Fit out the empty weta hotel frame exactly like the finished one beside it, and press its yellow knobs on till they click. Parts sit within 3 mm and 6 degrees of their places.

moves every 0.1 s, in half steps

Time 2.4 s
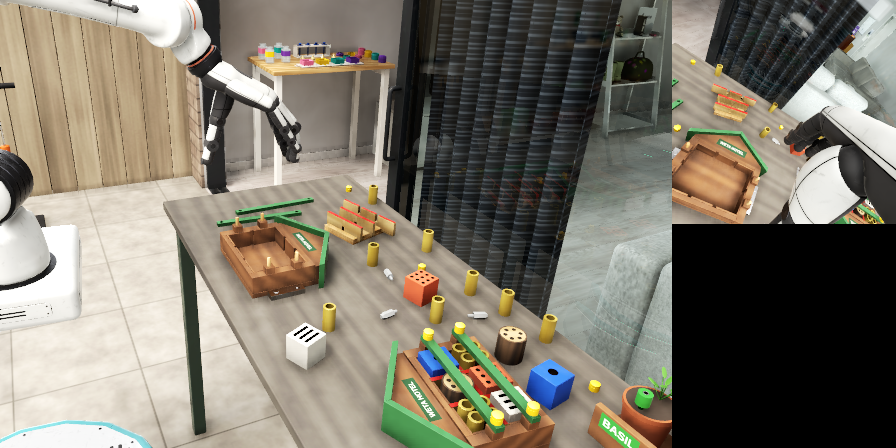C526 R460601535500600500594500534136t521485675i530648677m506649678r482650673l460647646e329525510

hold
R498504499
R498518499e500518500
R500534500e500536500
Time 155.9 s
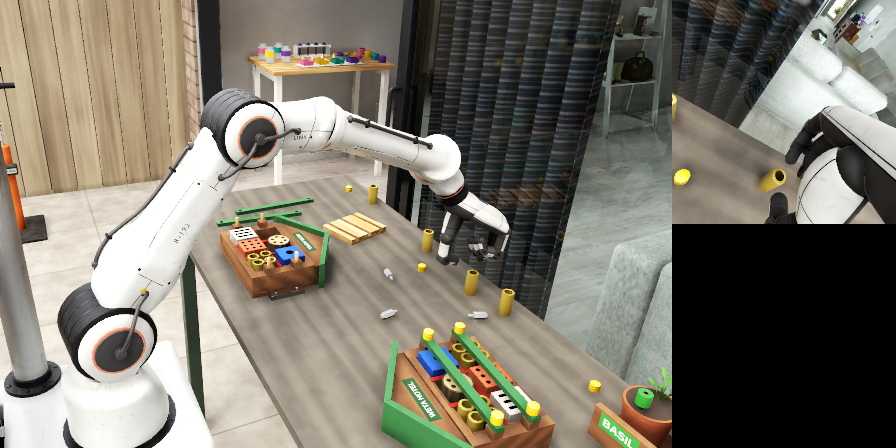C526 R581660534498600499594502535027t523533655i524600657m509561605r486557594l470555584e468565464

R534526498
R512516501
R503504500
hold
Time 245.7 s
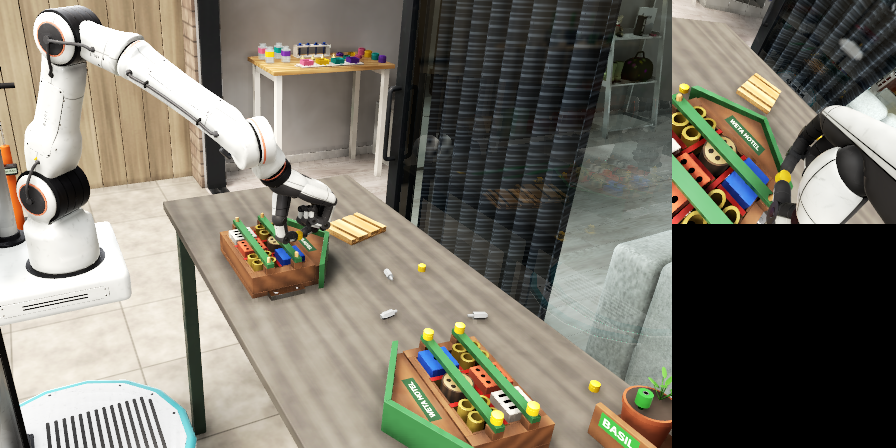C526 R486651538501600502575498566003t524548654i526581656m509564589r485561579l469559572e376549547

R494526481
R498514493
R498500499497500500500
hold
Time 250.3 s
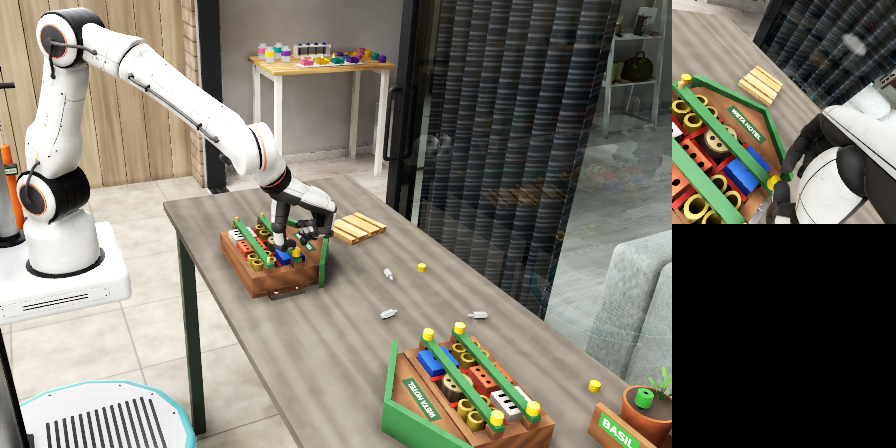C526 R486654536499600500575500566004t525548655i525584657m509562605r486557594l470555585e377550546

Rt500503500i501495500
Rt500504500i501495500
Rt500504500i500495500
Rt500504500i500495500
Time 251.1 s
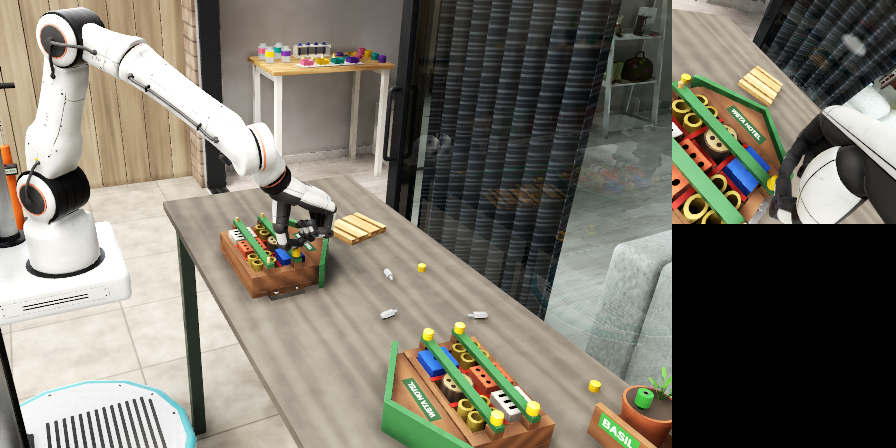C526 R486654536500600500575500566000t524556655i526575657m509562605r486557594l470555585e377549546

R498518499t500504497i501494497m500500498r500500498l500500498
R498522499t501502499i501496499m500500495r500500496l501500496
R497530500t500502499r500500496
R496536499t501506498i501494499m500500496r500500496l501501496
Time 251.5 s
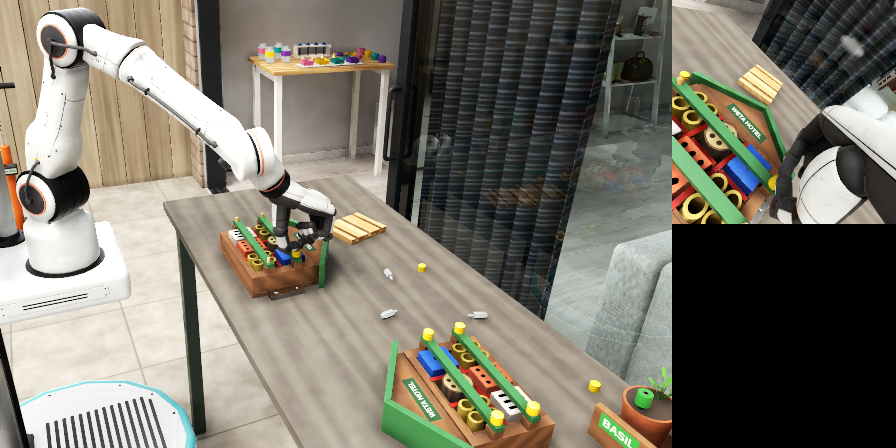C526 R487656536501600500576499566000t525556654i527573655m509562601r486557590l470556582e378550546

R496536499499498502500t501510496i501491496m500500496r500500496l500500496
Rt501512496i501489496m500500496r499500496l500501497
Ri502490497m500500496r499501496l500501497
Rm500500496r500501496l501501497
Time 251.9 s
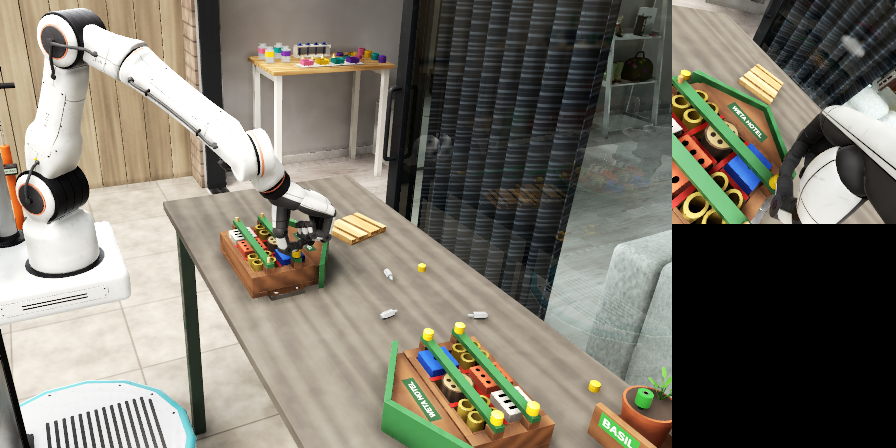C526 R486656536501600500575499566000t524557652i527572653m509562596r486557586l470556578e378550545

R496530499i502491497l500500498
R494520501t500505499i499497499m500500501r500500501l501499501
R496506502t500494502i498508502m500500508r500499503l500500504
R497496500t500487502i497517503m499500509r499500508l500499505
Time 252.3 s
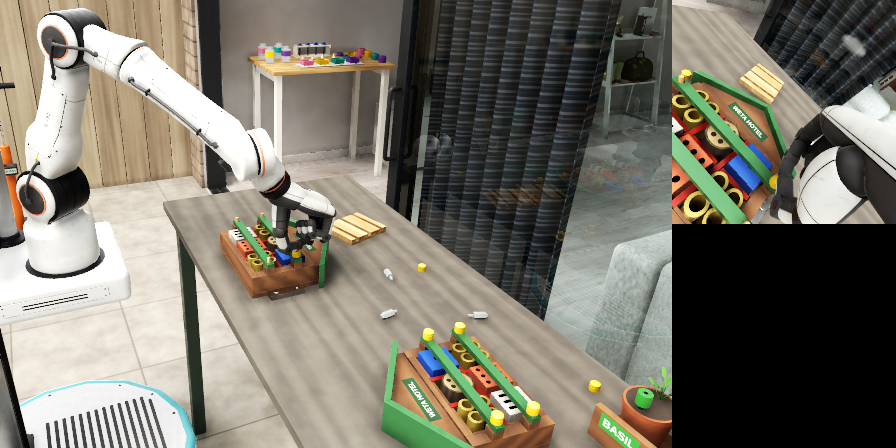C526 R486656536500600500575500566000t524556652i528573653m509562596r486557585l470556577e378550546

R497488500t500486502i497517503m499500509
R497486500t499489502i497511502r500500506l500500502
Rt500496501r500500503l501500502
R500496500r500500503l501500502
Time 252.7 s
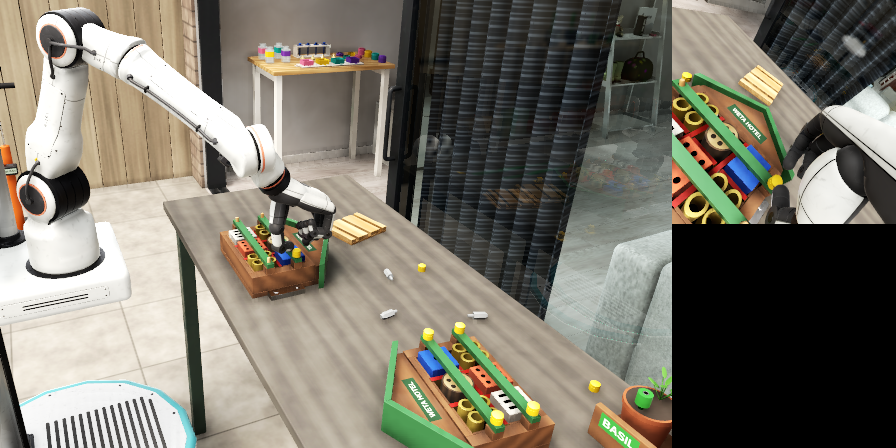C526 R486654536500600500575500566013t524542655i525591657m509562605r486557593l469556582e377550546

R500500500l501500502
R497508500l500500502
R496518502
R496522502
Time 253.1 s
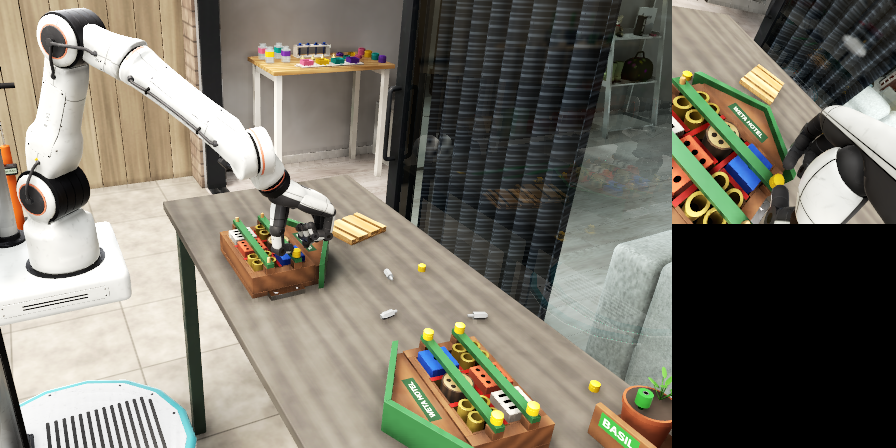C526 R486656536500600500575500566013t525542655i524591657m509562605r486557594l469556584e377550546

R496518502
R496510502
hold
hold
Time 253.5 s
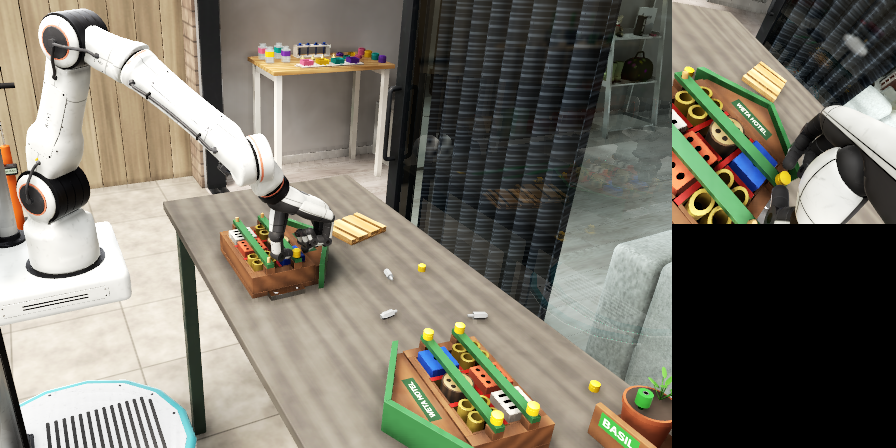C526 R486659536500600500575500566013t525542655i524591657m509562605r486557594l469556584e378550545

hold
Rt500505500i501494500
hold
Ri501494500
Rt500503500i501494499
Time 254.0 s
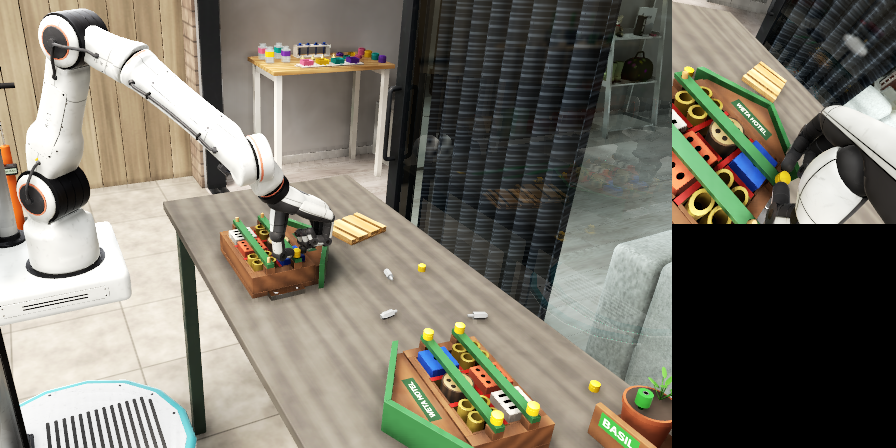C526 R486659536500600500575500566005t525546655i526585657m509562605r486557594l469556584e378550545

Rt500497499i501494499
Ri500498499
Rt500500499m500500499r500500498l501500499
Ri500499499m500500497r500501496l501500498
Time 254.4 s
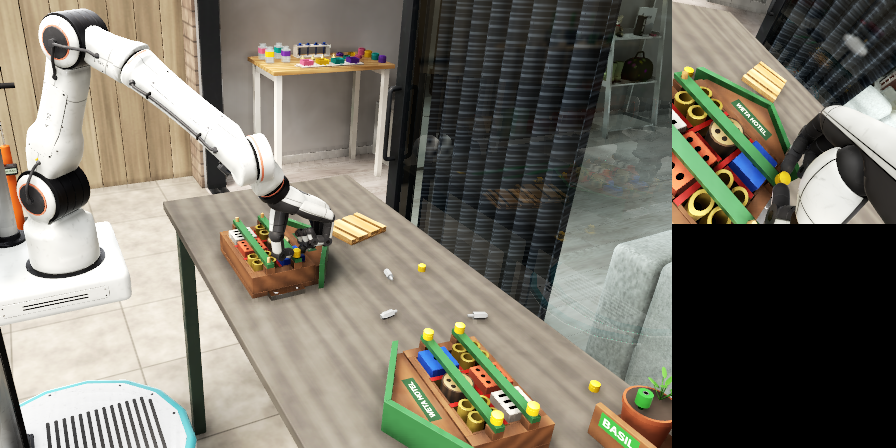C526 R486659536500600500575500566006t525545654i526583657m509562605r486557593l470556584e378550545

Rt500503500i500498499m500500496r500500496l501500497
Rr500501497
Rm500500498l500500498
R500494500r500501498
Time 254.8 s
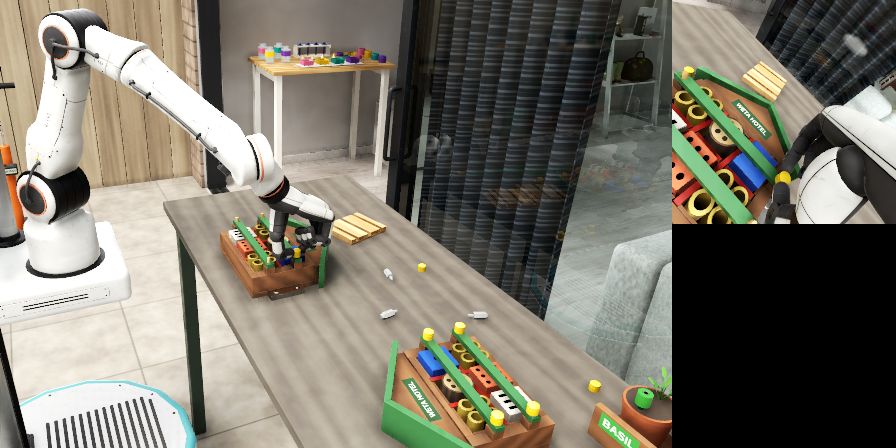C526 R486659536500600500575500566005t525546654i526583657m509562601r486558590l470556581e378550545

R500492500m500500499
R497490500
R497492500m500500499
Ri500498499
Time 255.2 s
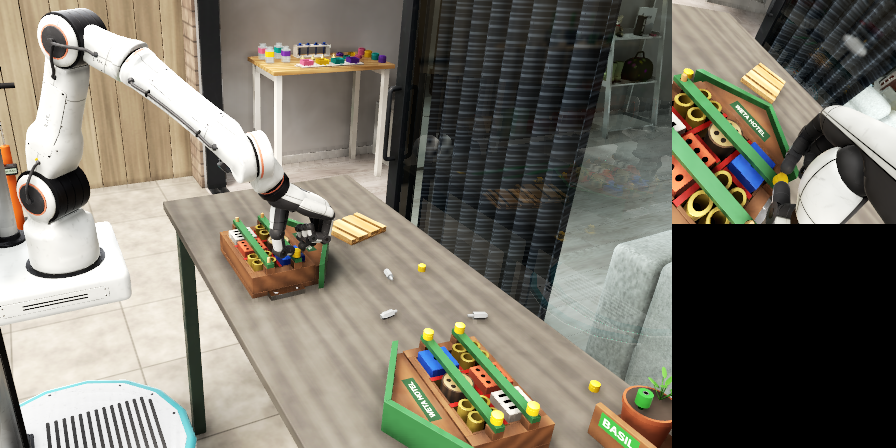C526 R486657536500600500575500566004t525547654i526582657m509562600r486558589l470556580e378550546

Rt500501500
hold
Ri500498500
Rt500501500
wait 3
R498478499i500499500
R506460502t500499500i500499500
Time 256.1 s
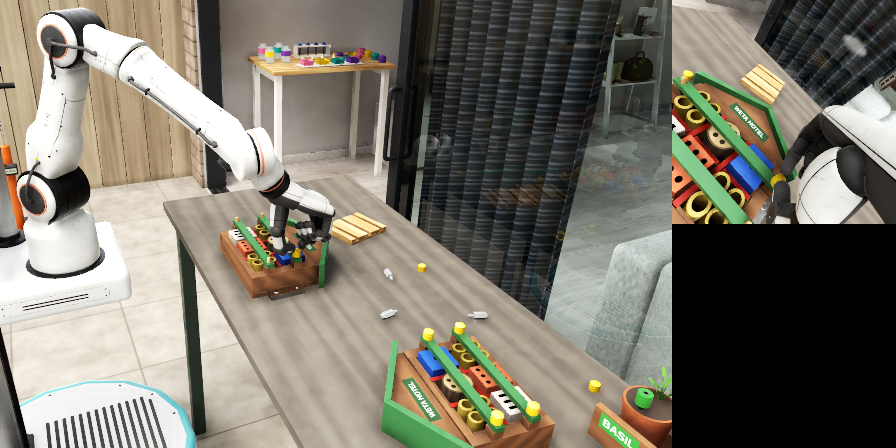C526 R486655536500600500575500566002t525548654i526581657m509562599r486558589l470556580e377550546

R535464510500504500500t500498500i500504500m500500501r500500501l500500501
R562484521500510500500t500492500i499510500m500500503r500500503l500500502
R575504523500520500500t499487502i498515500
R575514523501530498500t499491501m500500503r500500503l501500502
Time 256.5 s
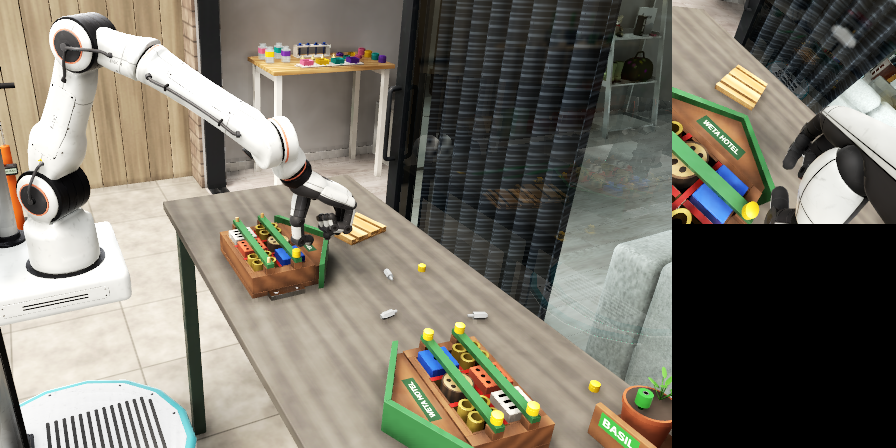C526 R499652540499600500582501558019t524538656i524593657m509562602r486558591l469556582e383551546

R579518524500536497500t499496500m500500503r500499502l501500502
R585520525500536497500m500500503r500499502
R587522527500536497500l500500501
R589524528498536496500
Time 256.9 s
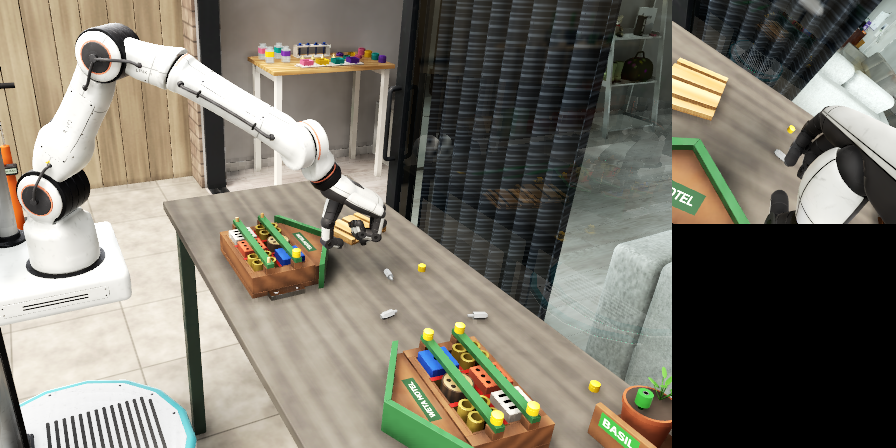C526 R517657545498600501594502534022t523536655i524597657m509561605r486557593l470556584e393556548

R589522528499536494500
R589522528499536494500
R587520527498536496500
R589520528498536496500
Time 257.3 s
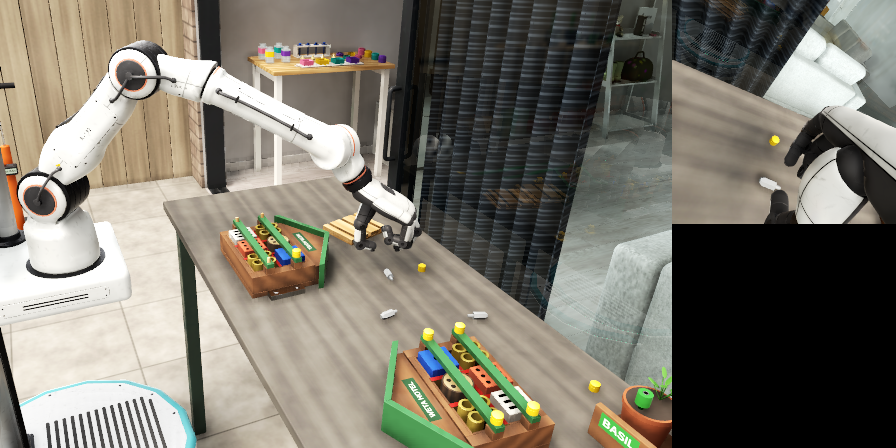C526 R537663551498600501600502507022t523536655i524597657m509561605r486557594l469556584e406565551

R584520527499536494500
R578520525499534494500
R571518522498526496500
R563520519498516496500
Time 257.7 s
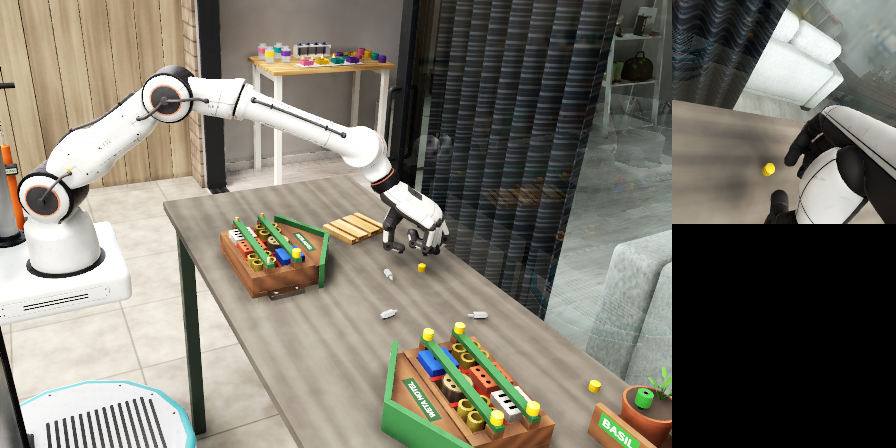C526 R554667556499600501599502486022t523536655i524597657m509561605r486557594l469556584e419577556

R545522513498508496500
R527522507
R512512504
R502504501
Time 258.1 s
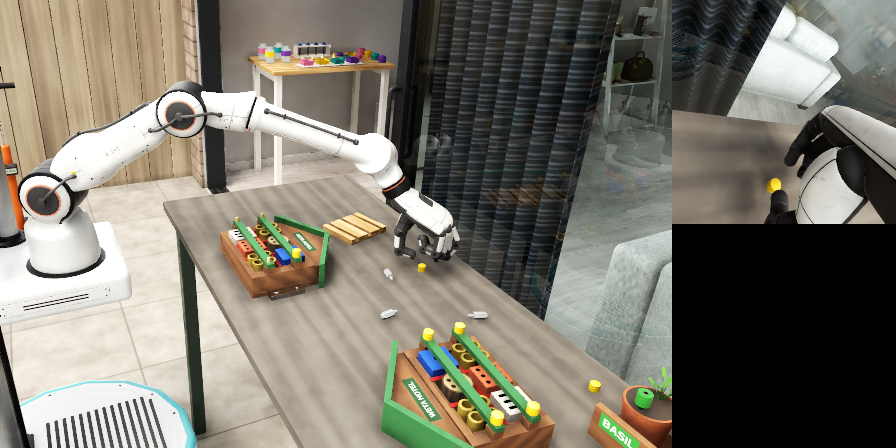C526 R559671558499600500599501483022t523536655i524597657m509561605r486557594l469556584e425585558

hold
hold
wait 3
R498496499
hold
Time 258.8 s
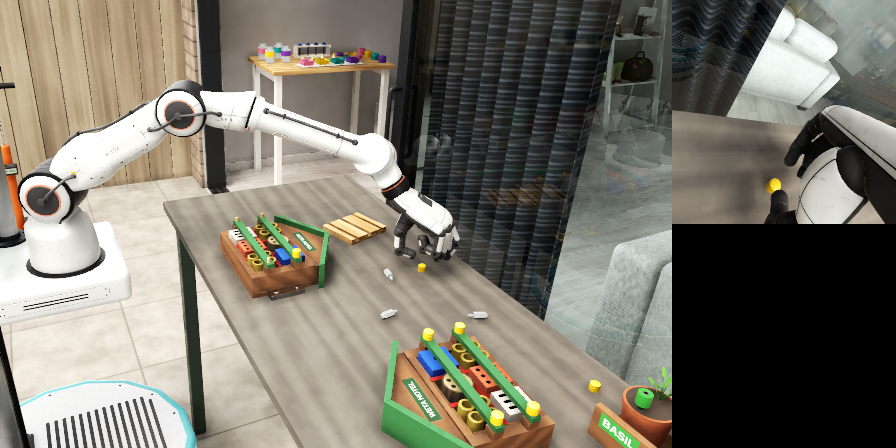C526 R559671558500600500599500484022t523536655i524597657m509561605r486557594l469556584e424585558

hold
hold
R496514499t501505500i501494500
R496530499500502500500
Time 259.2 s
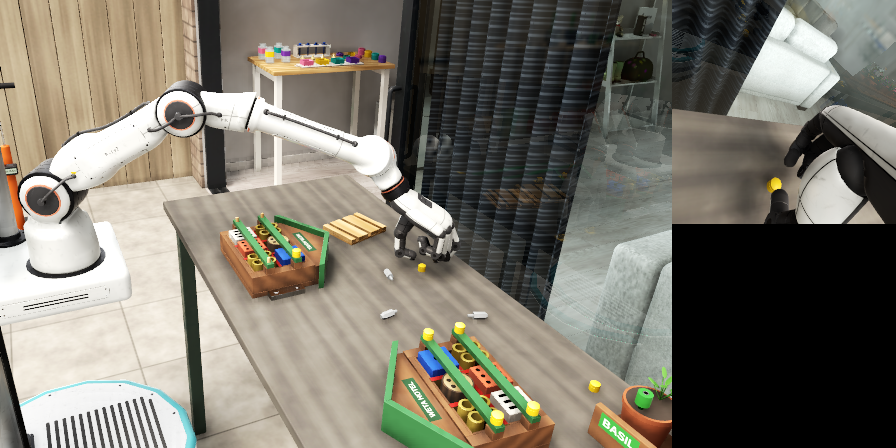C526 R559673557500600500599500483018t524539655i524594657m509561605r486557594l469556584e425585558

R497536498i501494500
R498528499t500502500i500494500
R496516499i500494500
R497504500t500502500i500494500
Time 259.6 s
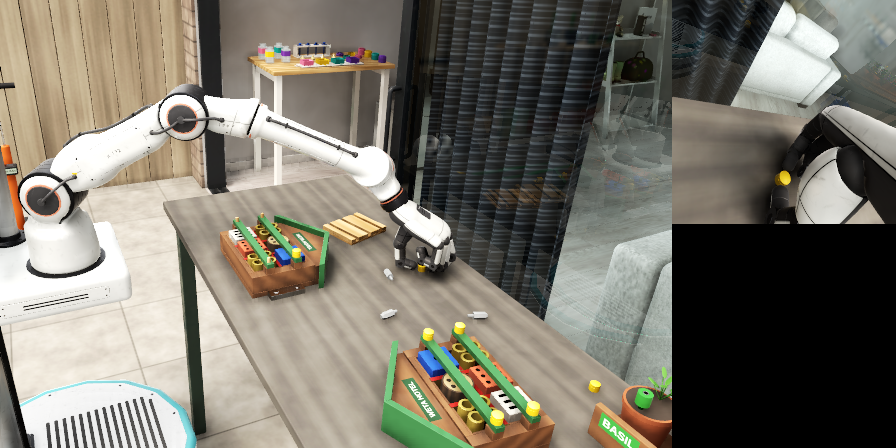C526 R559679557500600500598500483011t524542655i525587657m509561605r486557594l469556584e426587558

Rt500503500i501494500
Rt500504500i501494500
Rt500504500i501494500
Rt500505500i500494500
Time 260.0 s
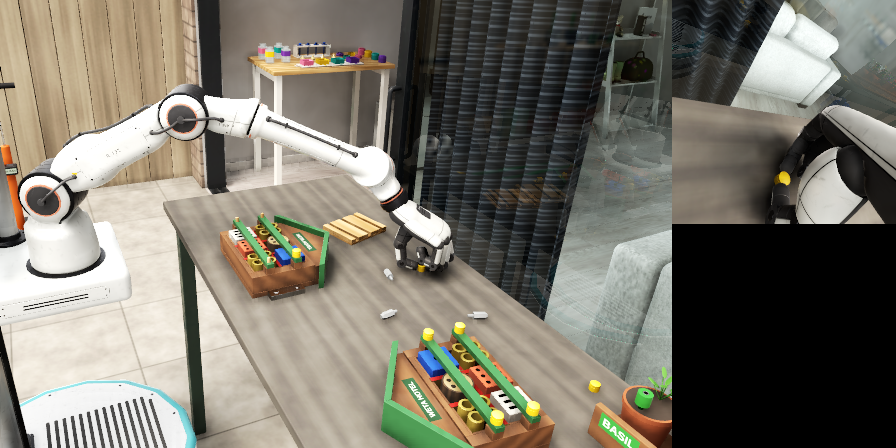C526 R559679557500600500598500483005t524545655i526581658m509561605r486557594l469556584e426587558

Rt500503498i500497498m500500499
Rt501507496i501493495m500500496r500501496l501500497
Rt502511494i503489493m500500495r500500496l501501496
Ri502490494m500500495r500500496
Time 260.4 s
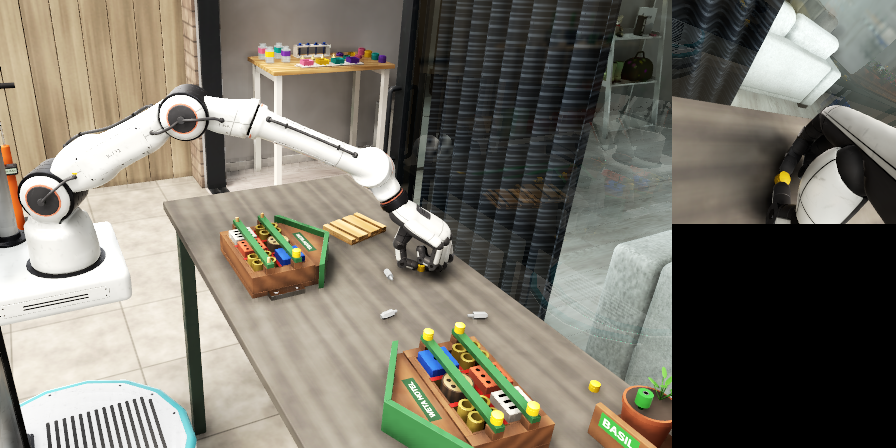C526 R559679557500600500598500483003t524547654i527580656m509561601r486557590l470556581e426587558

Rt502512495i502488494m500500495r500500496l501501496
Rm500500496r500500496
Rt501512496m500500496r500501496l500501497
R497494500m500500496r499501496l500501497
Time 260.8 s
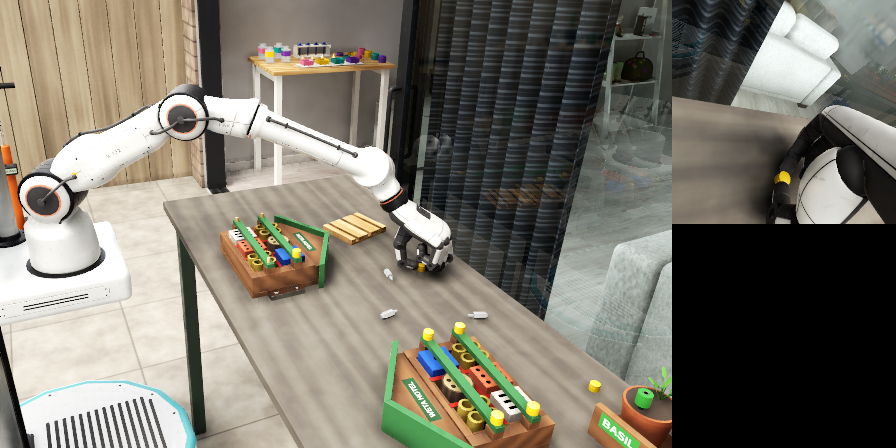C526 R559679557500600500598500483003t524547654i526580656m509562595r486558585l470558577e426587558

R490476497m500500496r499501496l500501497
R478454493m500500496r499501496l500501497
R449442485500496500500
R423446476499492502500m500502498r500502498l500501498
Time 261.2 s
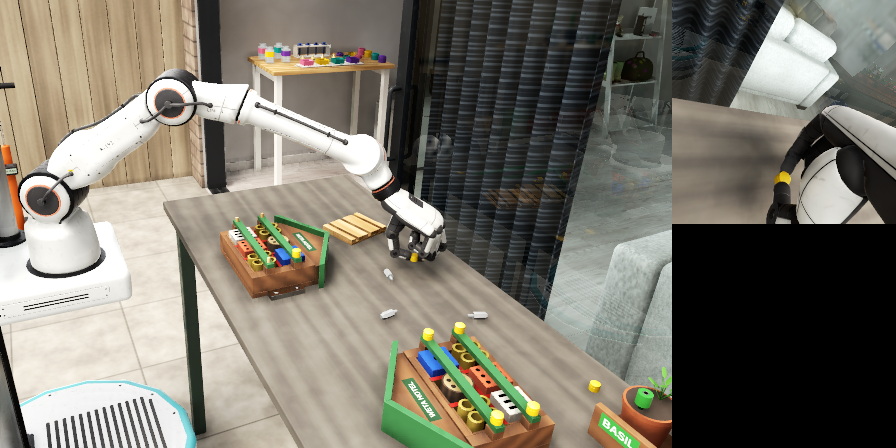C526 R551670555500600500599500485003t524547654i526580656m509562591r486559581l469559573e420579557

R405454470500490500500
R399464468502488501500
R396468466500486503500t502512495m500501499r499502499
R398468467500484503500
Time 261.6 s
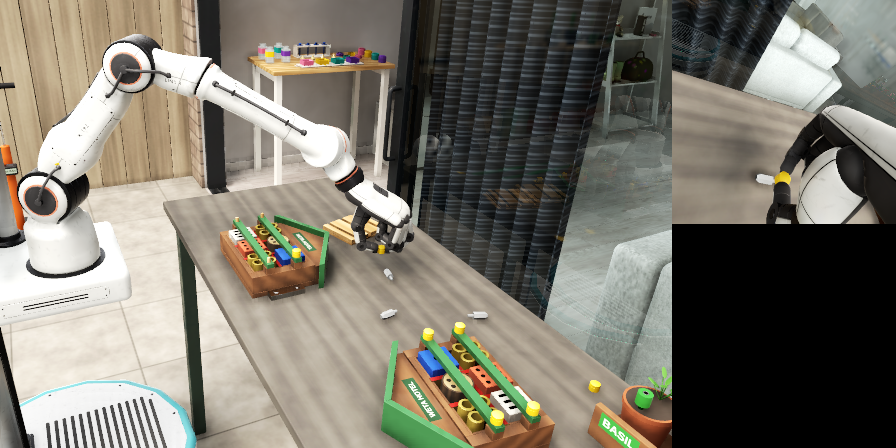C526 R531662548502600500600498494004t524547654i526580656m509564589r485561580l469560572e403562553

R396466469500486503500
R395466468501486506500
R398468467501486506500
R398468467502486504500
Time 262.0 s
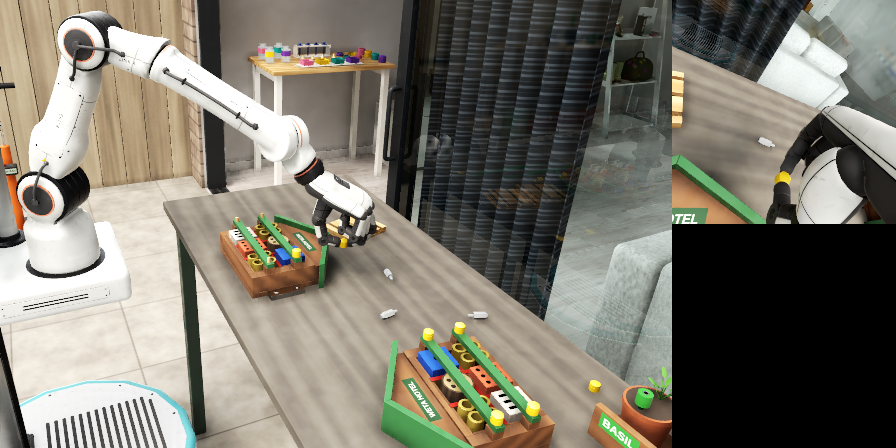C526 R509655541501600500600499504004t524547654i526580656m509564589r485561580l469560572e384551551

R395468468500486503500
R395466468500486503500
R398468467502486504500
R398472467501486506500
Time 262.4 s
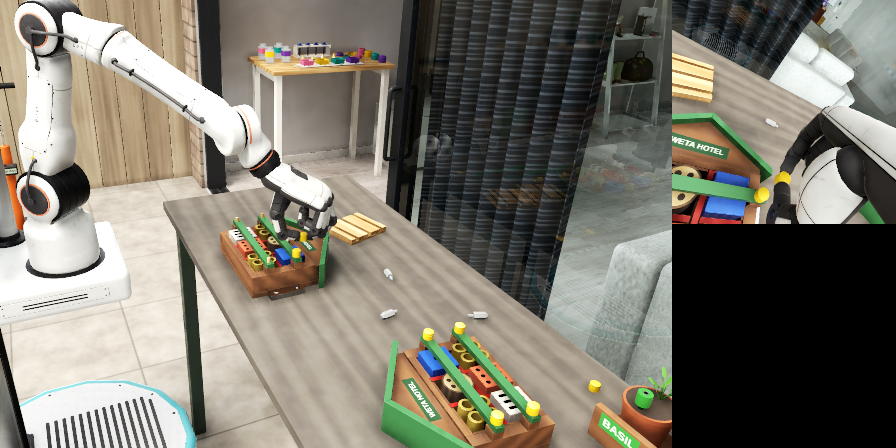C526 R487648533502600500599498514004t524547654i526580656m509564589r485561580l469560572e365546552

R404494469501488506500
R417516474499490504500
R446534483
R474536491
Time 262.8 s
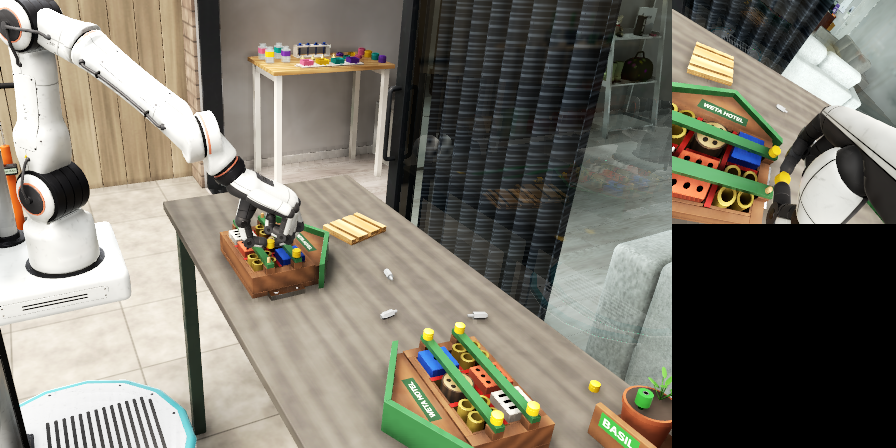C526 R472652529501600500598499520004t524547654i526580656m509564589r485561580l469560572e354545555

R492526497
hold
hold
hold
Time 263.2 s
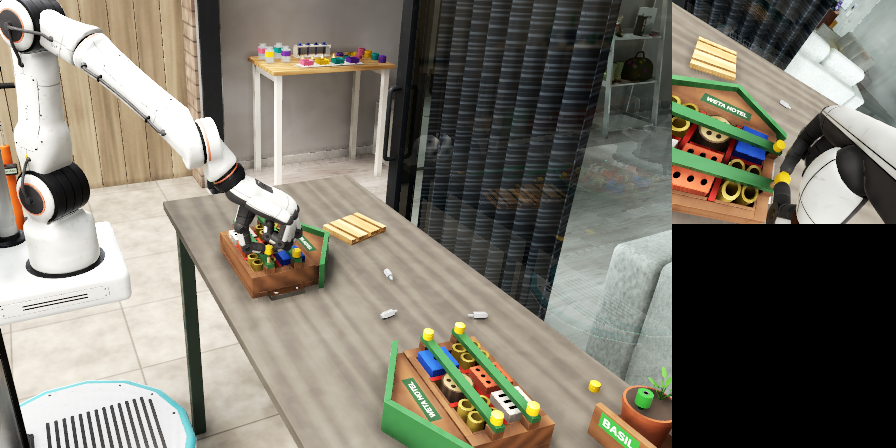C526 R471654529500600500598500520004t524547654i526580656m509564589r485561580l469560572e355545554

hold
hold
R500500500
hold
R500500500
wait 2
R499506502503500500500
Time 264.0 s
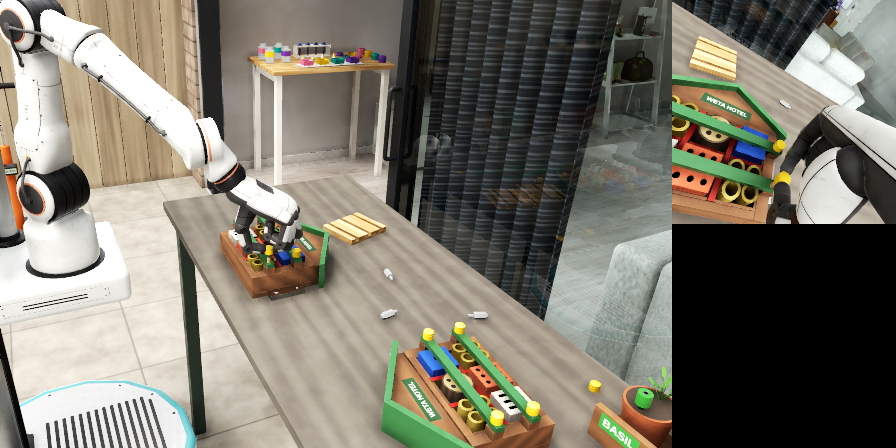C526 R472654529500600500598500520004t524547654i526580656m509564589r485561580l469560572e356545554

R500514500
R500516500
R500512500
R497512500
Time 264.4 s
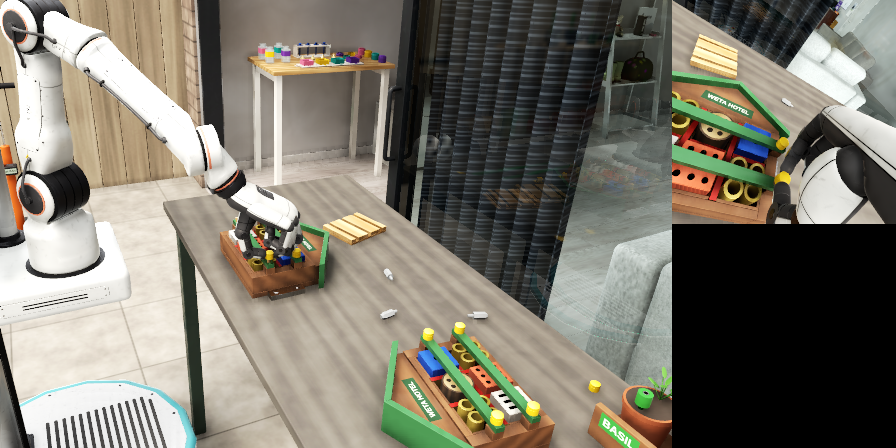C526 R472658528500600501598500520004t524547654i526580656m509564589r485561580l469560572e357545554

R497512500
R499508502
hold
hold
Rt502509497i502491496
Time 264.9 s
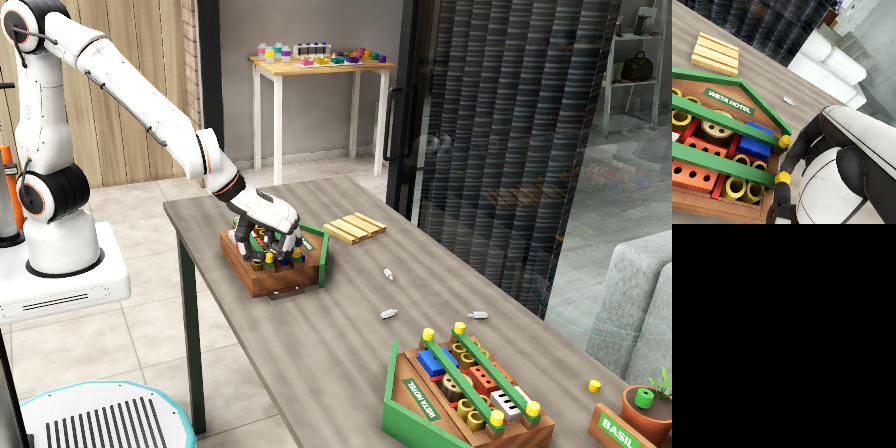C526 R471659529500600501598500520004t524547654i526580656m509564589r485561580l469560572e358545553

Rt501503499i501497499
Rt500499500i500501500
Rt500499500
Rt500498500i500502500
Rt500498500i500502500
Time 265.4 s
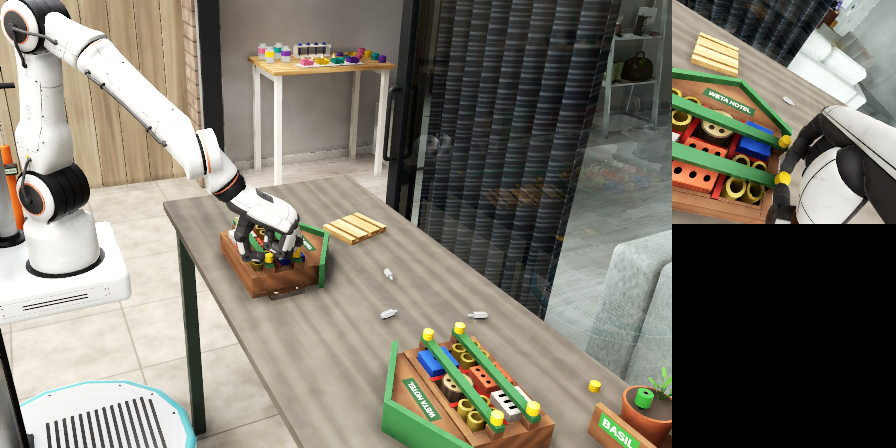C526 R471659529500600501598500520007t524545654i526582657m509564589r485561580l469560572e358545553

Rt500494500i499507499m500499502r500499502l500499502
Rt500494500i498509500m500499508r500500505l500500504
Rt500498500m500499508r500497508l500498505
Rt500502500m500500509r500499504l502497508
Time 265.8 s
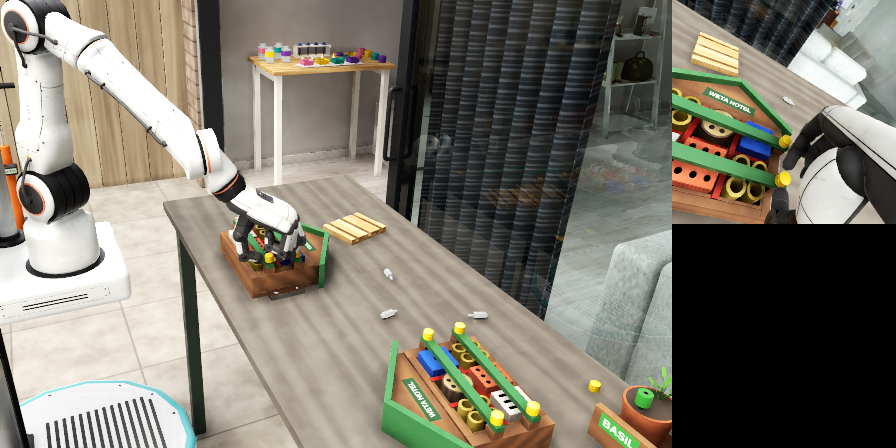C526 R471659529500600501598500520016t524539654i525590657m509563596r485560585l468559576e358545553

R500496500m500499508r501496506
R500486500m500499507r500498506l501498504
R498476499l500500503
R498474499r500500503l500500502
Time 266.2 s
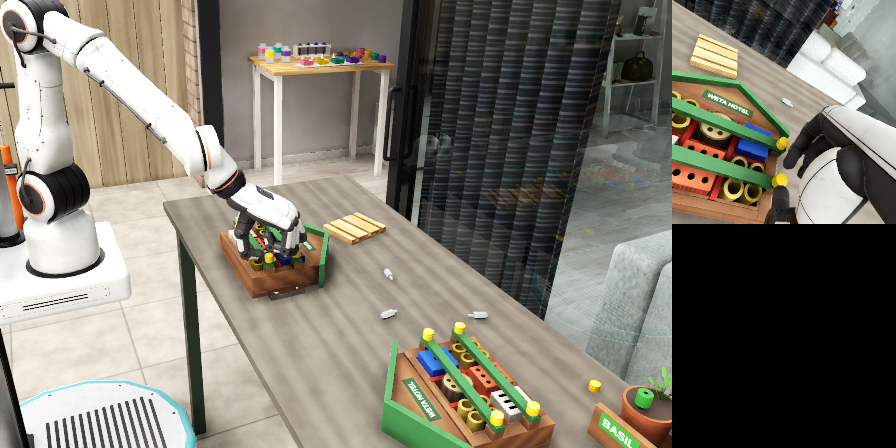C526 R472657528500600501598500520014t524542654i524592657m509562604r486556592l469555583e357545554

R497478498498502499500r500501502
R498486499
hold
hold
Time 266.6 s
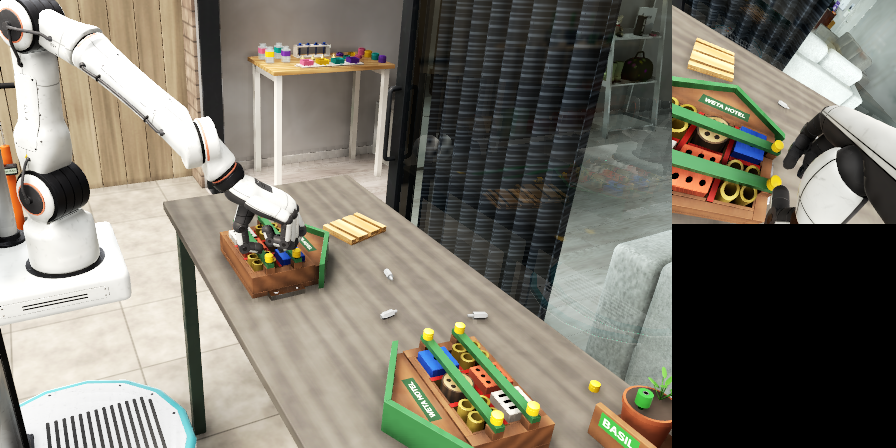C526 R471654528500600500598499519014t524542654i524592657m509562605r486557594l469556584e355545555

hold
Rt500502500i500497500
Rt501505500i501494500
hold
Rt500503500i501494499
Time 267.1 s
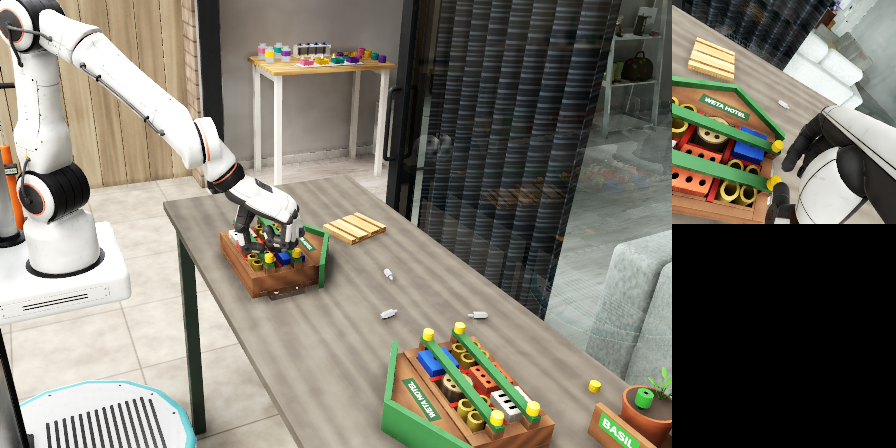C526 R471654528500600500598500519007t525546654i525586657m509562605r486557594l469556584e355545555

Rt500502500i501494500
hold
Rt500503500i500495500
Rt499503500i500495500
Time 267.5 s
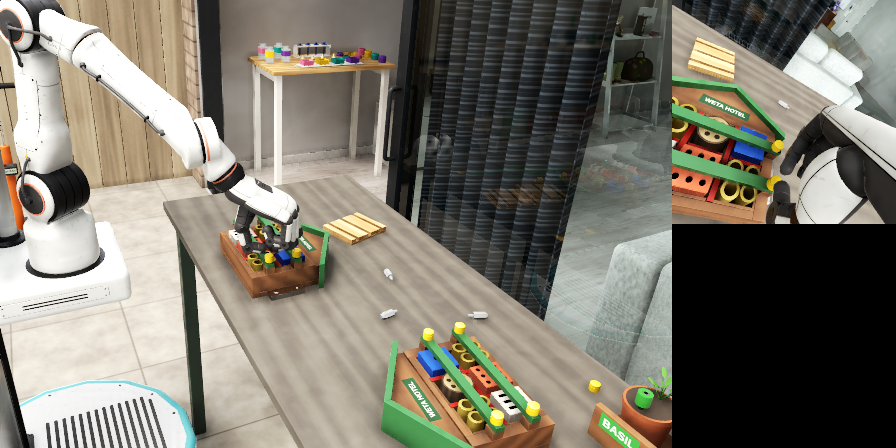C526 R471654528500600500598500519001t525549655i526580657m509562605r486557594l469556584e355545555

Rt499504500i500495500
Rt500504500i501495500
Rt500504500
Rt500504500
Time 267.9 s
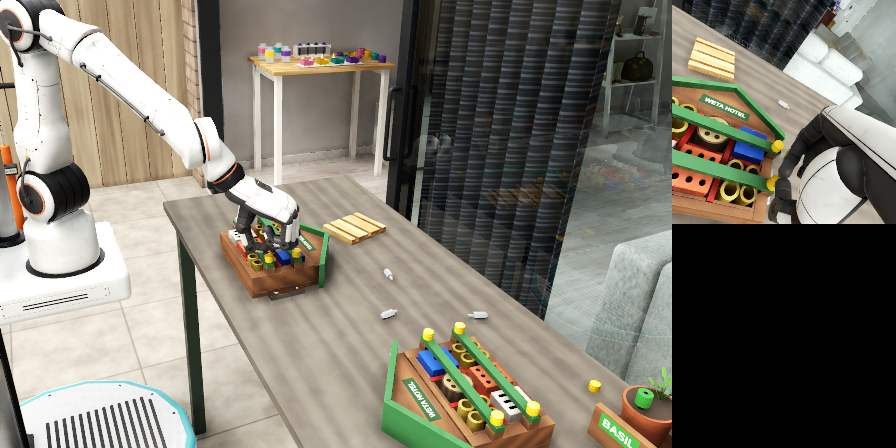C526 R471654528500600500598500519000t524553655i527575657m509562605r486557594l469556584e355545555

Rt500504500
R498506499499498502500t500505500
R498514499t500505500
R500520500t500502498i500496498r500500499l501500500
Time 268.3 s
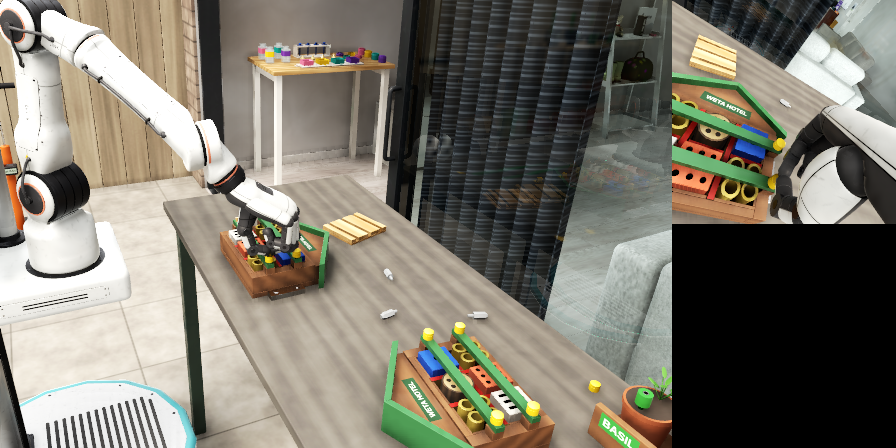C526 R471655528500600500598500520000t524557655i527574656m509562605r486557594l469556584e356545554

R497524500t501501498i500497499m500500497r500500496l501500497
R497532500t501505497i501494498m500500496
R496536502t502510496i502491497m500500495r500500496l501501496
R494536501t502512496i502490496m500500495r500500496l501501496
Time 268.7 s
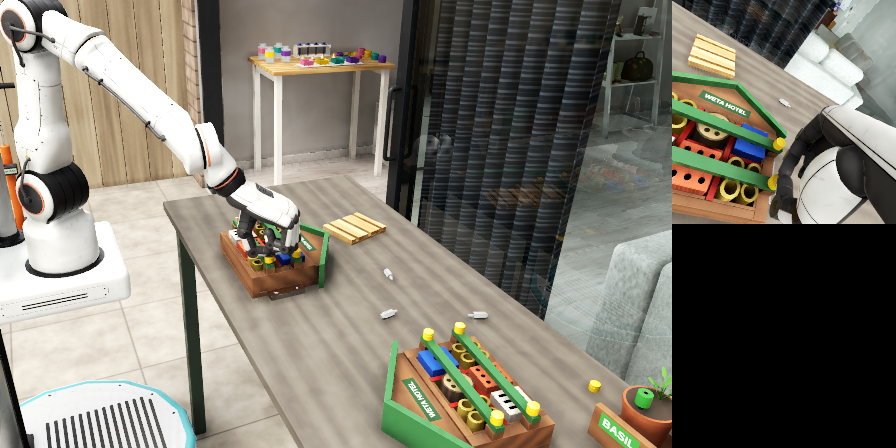C526 R472656528501600500598499519000t524556652i528572653m509562600r486557589l470556580e357545554

R493536502i501490497m500500496r500500496
Rm500500496r500501496l500501497
Rm500500496r500501496l500501497
R494532501i501491498
